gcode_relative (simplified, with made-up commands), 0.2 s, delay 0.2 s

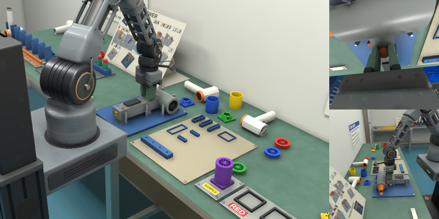R 475 115 79, 0 0 -100, -11 -99 0, 22. Base. Camera -519 -899 787, 64 60 -48, 70 -72 4

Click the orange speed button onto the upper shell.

G91 G1 X-0.4 Y0.4 Z-2.5 A0.0 B0.0 C0.0 S0.0
